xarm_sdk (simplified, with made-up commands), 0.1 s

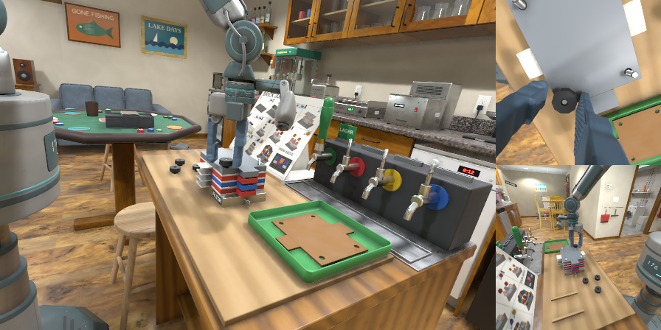R 522 -335 118, 0 0 -100, 74 -68 0, 41. Camera 228 -828 295, 53 79 -30, 84 -53 10
arm.set_servo_cartesian([522.0, -335.4, 118.2, 180.0, -0.2, 47.3])
arm.set_gripper_position(391)

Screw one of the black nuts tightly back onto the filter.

arm.set_servo_cartesian([526.9, -326.3, 118.8, 179.8, 0.0, 77.4])
